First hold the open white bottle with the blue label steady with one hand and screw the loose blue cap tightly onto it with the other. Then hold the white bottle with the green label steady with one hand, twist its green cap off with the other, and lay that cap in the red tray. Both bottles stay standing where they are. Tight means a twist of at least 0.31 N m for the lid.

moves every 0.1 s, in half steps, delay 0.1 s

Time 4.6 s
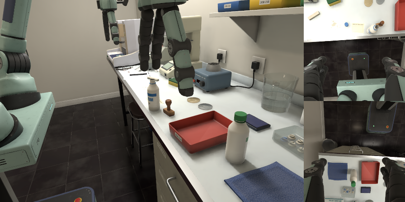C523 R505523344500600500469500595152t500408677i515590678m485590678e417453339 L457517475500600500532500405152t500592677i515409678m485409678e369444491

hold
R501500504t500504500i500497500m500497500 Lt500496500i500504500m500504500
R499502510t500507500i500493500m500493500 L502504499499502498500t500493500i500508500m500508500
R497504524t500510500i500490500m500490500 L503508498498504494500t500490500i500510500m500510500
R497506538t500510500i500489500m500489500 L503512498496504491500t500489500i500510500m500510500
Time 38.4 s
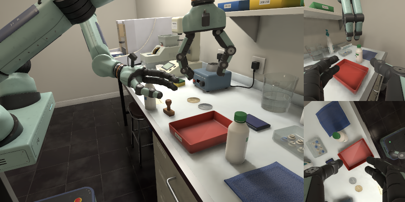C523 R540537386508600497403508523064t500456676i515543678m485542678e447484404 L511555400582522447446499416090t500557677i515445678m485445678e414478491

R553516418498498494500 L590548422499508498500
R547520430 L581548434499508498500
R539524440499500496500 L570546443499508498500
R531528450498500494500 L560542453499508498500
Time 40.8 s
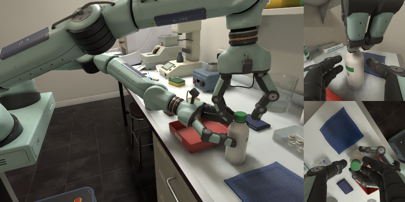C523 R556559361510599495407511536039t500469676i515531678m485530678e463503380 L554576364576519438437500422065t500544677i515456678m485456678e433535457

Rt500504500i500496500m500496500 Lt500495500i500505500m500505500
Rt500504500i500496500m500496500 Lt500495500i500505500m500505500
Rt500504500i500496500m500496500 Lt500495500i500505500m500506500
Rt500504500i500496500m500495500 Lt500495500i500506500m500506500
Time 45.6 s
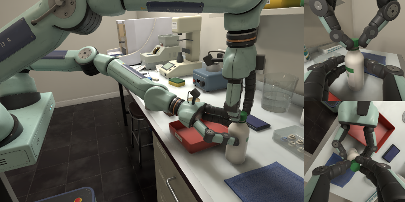C523 R554559362510599505554490584015t500480675i515511677m485524679e459491368 L555577364576519438437500422045t500535676i515467677m485467677e432537456

R499498496489414495500
R504500495489412495500
R503498493491412497500
R501498494492414496500
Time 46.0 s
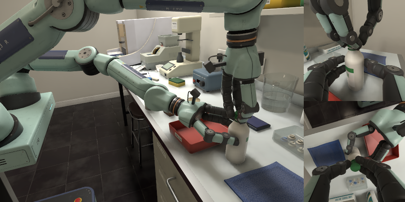C523 R554559361511599504491497600015t500480675i515511677m485524678e458490365 L555577364577519439437500422045t500535676i515467677m485467677e432537456

R504496495492418496500
R502494496492428496500 L498502501
R503494498493444497500
R502492499496464498500
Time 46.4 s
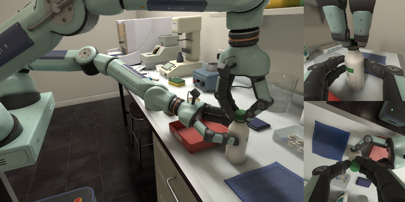C523 R555558360511599505439503579015t500480676i515511677m485524678e458491363 L555577364577519438437500422045t500535676i515467677m485467678e432537456

R502490499499484498500
R500490500t500505499i500501501m500489497
R500496500500500500500t500503499m500491497
Ri500501500
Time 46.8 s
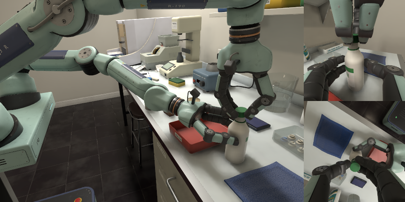C523 R555556360511599505430504572016t500479676i515511678m485524678e459492362 L555577364576519438437500422045t500535676i515467677m485467677e432537456

hold
hold
R500496500 L499500498t500488497i500508498m500509498
R500490500 L499498498t500501500i500501500m500501500
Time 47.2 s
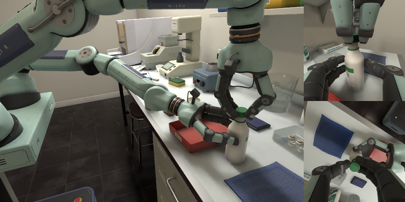C523 R555556360511599505430504572017t500478676i515512677m485523678e459492362 L555577364576519438437500422045t500535676i515467677m485467678e432537456

R500482500t500502499m500495499 Li500499500m500499500
R498476501
R498468504500508500500 Lt500499500i500499500m500499500
R497460507500516500500 L500498500t500501500i500499500m500499500
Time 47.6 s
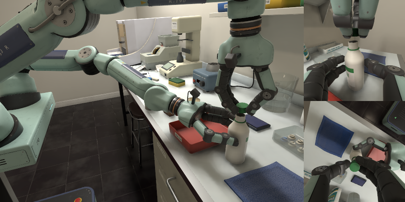C523 R555552360511599505431504572017t500478676i515512677m485523678e459492362 L555577364576519438437500422049t500537676i515465678m485465678e432537456

R495452513502530499500 Lt500504500i500495500m500495500
R490448521503542498500 L498498501t500509500i500490500m500490500
R484450537506552501500t500504499i500499499 L488494508t500512500i500488500m500488500
R478462553506558506500t500505499m500494498 L476492518i500490500
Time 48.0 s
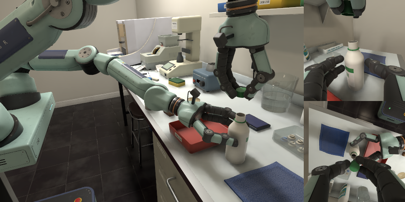C523 R554542364513599504451503587017t500478676i515512677m485523678e457489364 L554576364576519438437500422061t500543677i515459678m485459678e432536456

R479490558504554509500i500498499m500493498 L465490531t500505500
R478514553502546511500t500506498i500498499m500492498 L455490537
R480530549503542512500t500507497i500497499m500491497 L450488544
R481542547502542511500t500508497i500497499e493498536 L443488548
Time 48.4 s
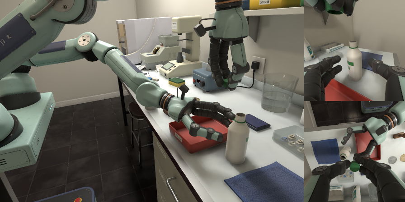C523 R549541375508600502487499599016t500478676i515511677m485523678e456486371 L546574371577519439438500422075t500550677i515452678m485452678e433524464

R483554543502542506500e487484542 L435484554
R482558541501544504500t500507498m500490497 L430482557e482430563
R482570541501548504500 L420480561
R486584541501552504500 L414480565
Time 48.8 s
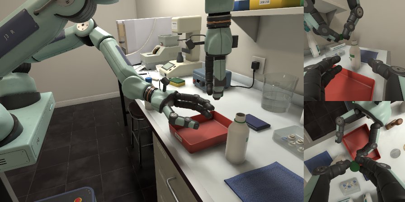C523 R545553385503600501520498598015t500479676i515510676m485523678e454485379 L532571383577519439438500422075t500550677i515452678m485452678e430509477

R487590538499556503500 L406476575
R486590533499556503500 L399472580
R488584525499550503500 L398472578e453440580
R492578517499538503500 L403476575e450446572
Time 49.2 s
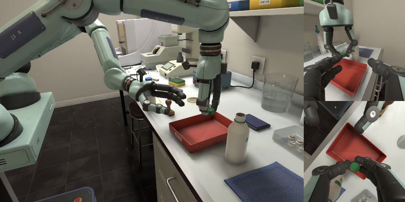C523 R542572392501600500557499582015t500479676i515510676m485523678e454487387 L511566399577519439438500422075t500550677i515451678m485452678e423495495

R496568512500522500500 L417478563e453456563
R497556509500510500500 L431482551e460468551
R497546507 L450486536e471478536
R499538503t500505498i500499500m500491497 L468490521
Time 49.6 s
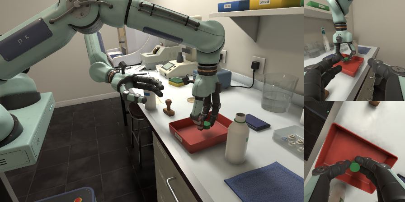C523 R541586395499600500569501572015t500479676i515510676m485523678e456492391 L495562413577520439438500422075t500550677i515451678m485452678e413485508

R500528500t500504499i500500501m500492498 L484494508
R499518498
R500508500i500499500 L500498500
Ri500499499
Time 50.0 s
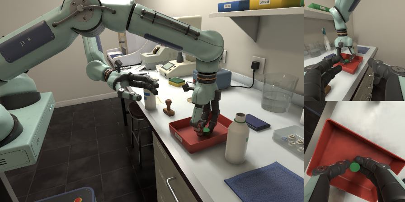C523 R541592395499600500569501572016t500478676i515511677m485523678e457494391 L492561415576519439437500422075t500550677i515451678m485452678e410483511

hold
hold
Rt500504499m500495499
Rt500501500m500499500
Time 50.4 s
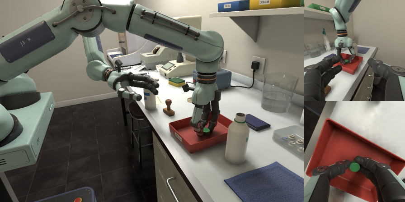C523 R541592395500600500569500573016t500478676i515510677m485523678e457494391 L492561415576519438437500422075t500550677i515451678m485452678e410483511

Rt500499500i500501500m500501500
hold
Rt500499500i500502501m500501500
Rt500499500m500501500
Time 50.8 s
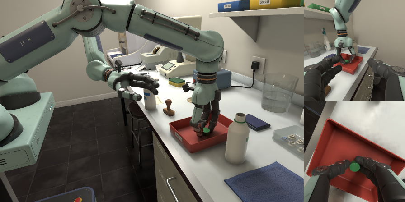C523 R541592395500600500569500573018t500477677i515511677m485524678e457494391 L492561415576519438437500422075t500550677i515451678m485452678e410483511

Rt500496500i500505501m500504500
Rt500492500i500511501m500508500
Rt500491500i500516501m500511500
Rt500495500i500515501m500511500
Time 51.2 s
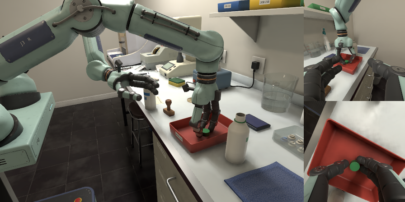C523 R541592395500600500569500573029t500471677i515517678m485529678e457494391 L492561415576519438437500422075t500550677i515451678m485452678e410483511

Rt500499500i500510500m500508500
hold
R500498500i500503500m500501500
R499492498m500499500
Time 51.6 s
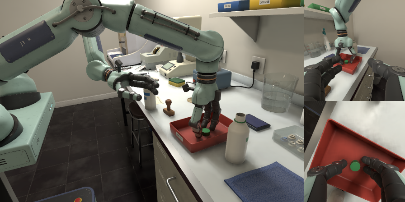C523 R541592395500600500569500573043t500468677i515530678m485537678e457494391 L492561415576519438437500422075t500550677i515451678m485452678e410483511

R500480500m500497500
R500464500m500495500
R500448500m500495500
R500436500m500495500
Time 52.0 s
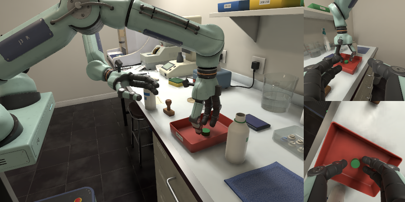C523 R541586395500600500569500573041t500468677i515530678m485534678e456492391 L492561415576519438437500422075t500550677i515451678m485452678e410483511

R500430500e485480503
R498432501
R498440501
R502456499
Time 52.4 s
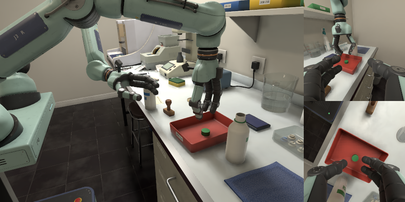C523 R541572395500600500569500573039t500468677i515530678m485530678e454488391 L492561415576519438437500422075t500550677i515451678m485452678e410483511

R502474499
R500490500
hold
hold
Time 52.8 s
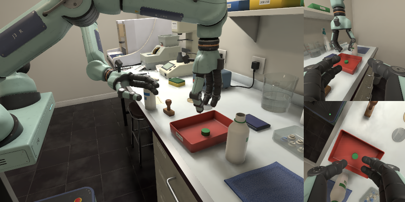C523 R541567395500600500569500573039t500468677i515530678m485530678e453487390 L492561415576519438437500422075t500550677i515451678m485452678e410483511

hold
hold
hold
hold
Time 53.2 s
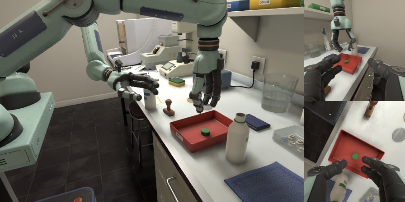C523 R541567395500600500569500573039t500468677i515530678m485530678e453487390 L492561415576519438437500422075t500550677i515451678m485452678e410483511

hold
hold
hold
hold
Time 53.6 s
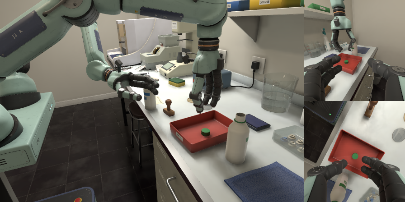C523 R541567395500600500569500573039t500468677i515530678m485530678e453487390 L492561415576519438437500422075t500550677i515451678m485452678e410483511

done
